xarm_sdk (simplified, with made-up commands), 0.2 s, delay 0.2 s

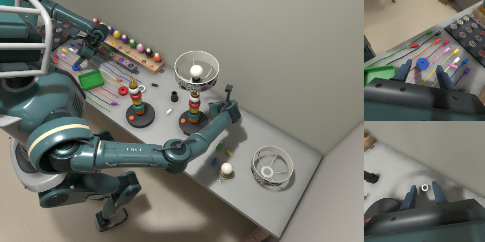R 653 -162 40, 27 65 -71, 92 -39 0, 39. L 219 403 65, -63 33 -71, 47 88 0, 62. Base. Camera 159 -678 1026, 27 45 -85, 85 -52 -1
right.set_servo_cartesian([652.7, -161.5, 40.0, -179.9, -44.9, 67.2])
right.set_gripper_position(301)
left.set_servo_cartesian([219.3, 402.5, 64.5, -179.9, -45.1, 152.0])
left.set_gripper_position(480)
base.move(0.0, 0.0, 0.0)

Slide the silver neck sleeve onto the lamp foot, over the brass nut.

right.set_servo_cartesian([655.3, -154.1, 19.5, -180.0, -45.0, 67.3])
left.set_servo_cartesian([219.3, 402.4, 64.6, -179.9, -45.2, 152.0])
base.move(-0.1, 0.0, 0.0)
